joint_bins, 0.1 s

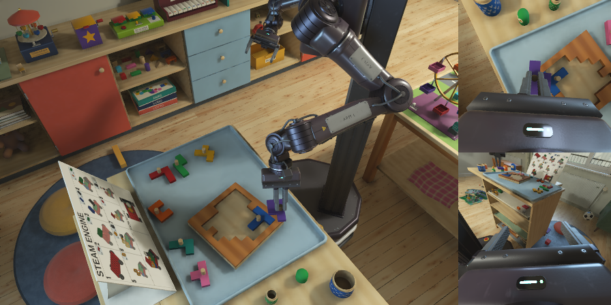R joints 0 51 -17 82 -75 36 158, 360 -206 127, 4 95 -30, 97 3 23, 110. L joints -57 3 55 123 -56 -68 -47, 51 537 106, -18 42 -89, 92 38 -1, 12. Torso joints 827. Base. Camera -67 1155 1036, 28 -62 -74, -93 -36 -5

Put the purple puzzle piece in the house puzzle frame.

128 128 128 128 128 128 128 255 126 129 128 128 137 137 108 15 128 128 128 128
